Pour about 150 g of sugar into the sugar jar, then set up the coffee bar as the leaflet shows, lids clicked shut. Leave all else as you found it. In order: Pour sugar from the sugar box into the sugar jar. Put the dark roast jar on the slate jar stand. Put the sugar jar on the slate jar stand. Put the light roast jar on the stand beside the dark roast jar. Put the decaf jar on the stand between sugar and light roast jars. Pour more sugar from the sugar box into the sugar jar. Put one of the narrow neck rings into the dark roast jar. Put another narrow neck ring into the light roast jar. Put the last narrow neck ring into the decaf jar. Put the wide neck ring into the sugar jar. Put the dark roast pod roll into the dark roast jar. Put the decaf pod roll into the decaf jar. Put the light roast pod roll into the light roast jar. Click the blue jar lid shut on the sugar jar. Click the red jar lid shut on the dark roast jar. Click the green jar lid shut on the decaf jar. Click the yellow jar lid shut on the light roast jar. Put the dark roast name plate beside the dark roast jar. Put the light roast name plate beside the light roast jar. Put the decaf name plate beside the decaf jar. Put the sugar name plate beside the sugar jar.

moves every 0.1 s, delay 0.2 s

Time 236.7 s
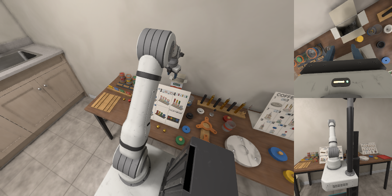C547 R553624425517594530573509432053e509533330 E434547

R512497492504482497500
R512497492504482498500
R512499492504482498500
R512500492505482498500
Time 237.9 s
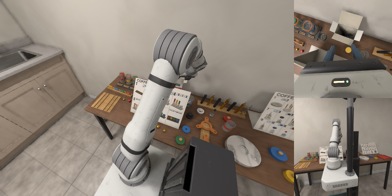C547 R568623415489584553599509508053e521532321 E434547

R513506492506483501500
R512505492506482501500
R513505492506482501500
R513505491506482501500
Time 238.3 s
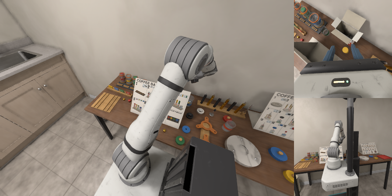C547 R574625412473578556594508534053e530537322 E434547

R512506491507482501500
R512507491507483501500
R510510492506483501500
R505519494504483501500
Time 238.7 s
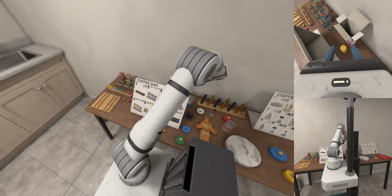C547 R579626408459574554583505556053e540544323 E434547

R499528497503484501500
R491533503502488500500
R484533509501493500500
R479530513500497500500
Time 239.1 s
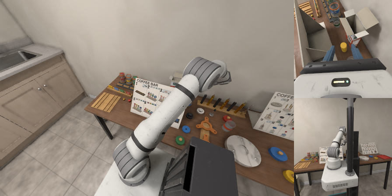C547 R582635405443568546563501577053e549555327 E434547

R479527514
R482521512
R486514509
R493507505
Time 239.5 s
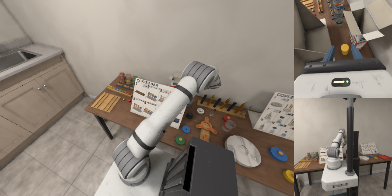C547 R575647409440568542558500581053e549560333 E434547

hold
R500500500
hold
R500502500
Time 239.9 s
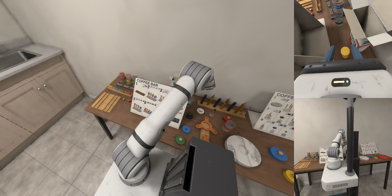C547 R570652412440568543558500581053e548562335 E434547

R501510502
R503519504
R502523504
R501523502
R500520500
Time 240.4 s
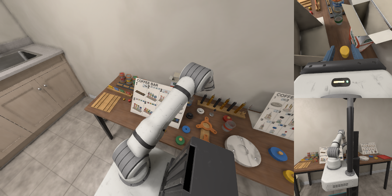C547 R571656413440568543558500581053e549564337 E434547

R500517500
R500509500
hold
hold
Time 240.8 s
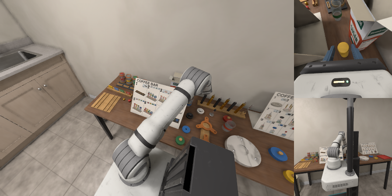C547 R571665414440568543558500581053e552570339 E434547

R500500500500500500460
R500500500500500500460
R500500500500500500460
R500499500500500500460
R500500500500500500460
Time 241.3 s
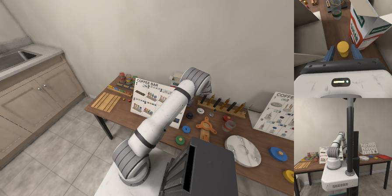C547 R571666414440568543558500581053e552570339 E434547

hold
hold
hold
R502488499
R504475498
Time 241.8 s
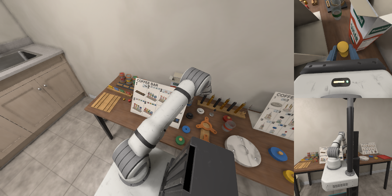C547 R571666414440568543558500581038e552570339 E434547

R507465495
R509461493
R513457490
R515452487
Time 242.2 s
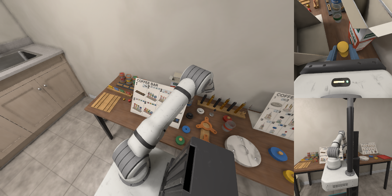C547 R573657413440568543558500581038e551566336 E434547

R509449486
R499447489
R488448492
R480451495
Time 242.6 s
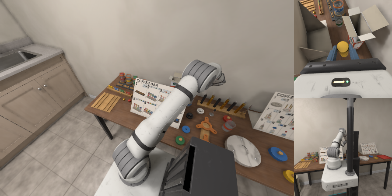C547 R578637408441568543558500581038e548557330 E434547

R470458501500501500500
R461466507500503500500
R454479514500504500500
R451490519500504501500
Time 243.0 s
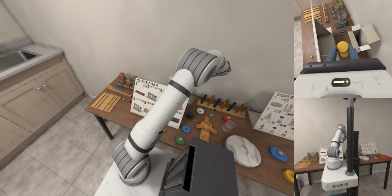C547 R570616405441568543559500581038e538544324 E434547

R451497522500504501500
R451499523500505500500
R451499523500505500500
R452500524500505500500
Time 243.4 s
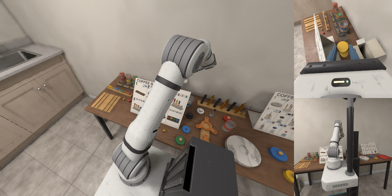C547 R552611412443568546563500577038e525535322 E434547

R453501526500505500500
R453502526500505500500
R453502528500505500500
R455502529501505500500
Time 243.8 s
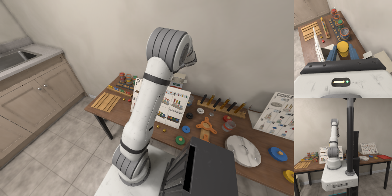C547 R528611424447568551570500572038e515531324 E434547

R456503530501505500500
R456503531500505500500
R456504533500505500500
R458504534500505500500
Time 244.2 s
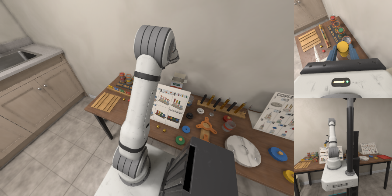C547 R509612436451568555575500566038e506531328 E434547

R458504534500505500500
R458504534501504500500
R458505534501504500500
R459505535501505500500
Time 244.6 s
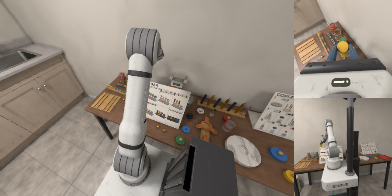C547 R490614451456569558579500561038e498534335 E434547

R459504535501505500500
R458505535500505500500
R458506534500505501500
R460509533501504501500
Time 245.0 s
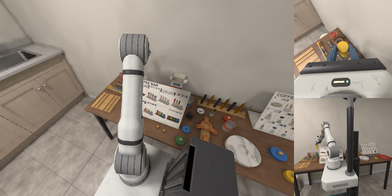C547 R472616465460568561583500555038e490541344 E434547

R469517526501503500500
R479526518501503500500
R490526510
R497520504
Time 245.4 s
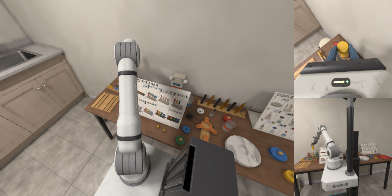C547 R455621479463568563587500550038e482551354 E434547

R501510500
R501503499
hold
hold
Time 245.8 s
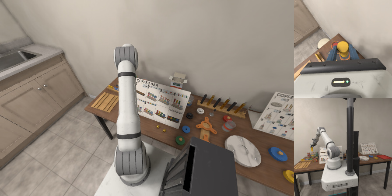C547 R452630481464568564587500549038e480555358 E434547

R503497495
R506496489
R506496488
R504500491499500499500
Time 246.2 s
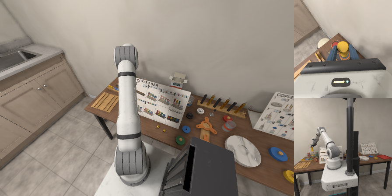C547 R453629480464568564587500549038e480554357 E434547

R502501496
hold
hold
hold
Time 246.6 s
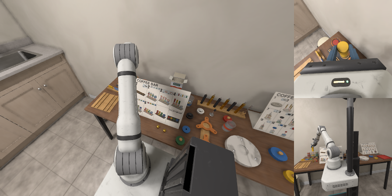C547 R455629477465568564587500549038e481551355 E434547

R501504499
R502510498
R501516498
R500521499
R500527499
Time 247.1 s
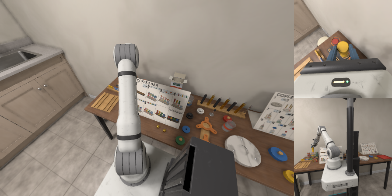C547 R455632476465568564587500549038e481552355 E434547

R501538498
R500552499
R499559499
R499554499
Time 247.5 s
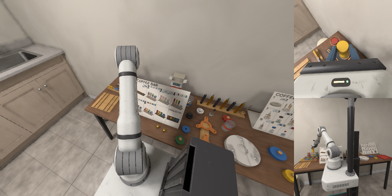C547 R455637478463564567587499549039e481554359 E434547

R500549497
R499540498
hold
hold
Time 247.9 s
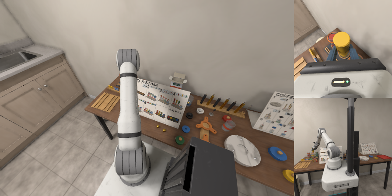C547 R455647478463564567587500549038e481559362 E434547

hold
R498518498
R498509498
R498501498
